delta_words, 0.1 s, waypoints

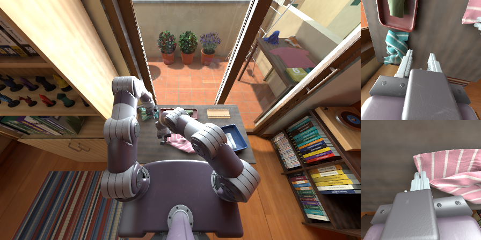R -116 874 380, 0 100 -1, 99 0 17, 3. L -209 764 529, -1 100 10, 0 10 -100, 39. Base. Head 0 57. Camera 899, 0 84 54, 100 0 0

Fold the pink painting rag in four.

R up 3 tipaway 0 open 31 L right 1 tipaway 0 B500499500 E499500
